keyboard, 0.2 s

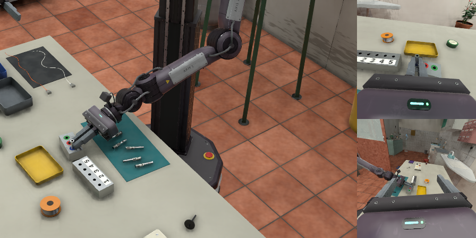R -464 871 1476, 69 17 -70, -68 -20 -71, 110. L -235 1167 1287, -71 34 -61, -65 0 76, 7. Camera 1214, 4 63 77, 100 -6 0

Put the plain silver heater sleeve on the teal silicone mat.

L> r5 x2
